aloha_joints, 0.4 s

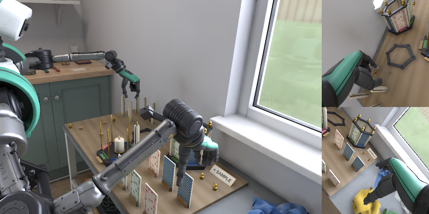R joints 14 65 20 102 84 -85 -20, 469 -437 237, 0 2 -100, 89 46 1, 96, tips 15 -12 123, 21 106 124, 4 106 125, -13 107 122, -28 104 102. L joints 85 61 -74 92 88 -59 -7, 589 251 193, 0 0 -100, -81 59 0, 20, tips 15 -22 124, 15 -72 125, 7 -43 74, -10 -40 66, -21 -39 60. Torso joints 232. Base. Camera 119 -873 637, 46 80 -38, 87 -48 4
[1.488, 1.058, -1.283, 1.601, 1.538, -1.025, -0.122, 0.21, 0.015, -0.022, 0.124, 0.015, -0.072, 0.125, 0.007, -0.043, 0.074, -0.010, -0.040, 0.066, -0.021, -0.039, 0.060, 0.248, 1.141, 0.350, 1.780, 1.460, -1.477, -0.357, 1.00, 0.015, -0.012, 0.123, 0.021, 0.106, 0.124, 0.004, 0.106, 0.125, -0.013, 0.107, 0.122, -0.028, 0.104, 0.102, 0.232, 0.000, 0.000, 0.000]

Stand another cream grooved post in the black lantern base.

[1.450, 1.075, -1.267, 1.443, 1.578, -0.998, -0.240, 0.21, 0.015, -0.021, 0.124, 0.015, -0.071, 0.125, 0.006, -0.043, 0.074, -0.010, -0.040, 0.066, -0.021, -0.039, 0.060, 0.248, 1.142, 0.352, 1.780, 1.460, -1.478, -0.357, 1.00, 0.015, -0.012, 0.123, 0.021, 0.106, 0.124, 0.004, 0.106, 0.125, -0.013, 0.107, 0.122, -0.028, 0.104, 0.102, 0.231, 0.000, 0.000, 0.000]
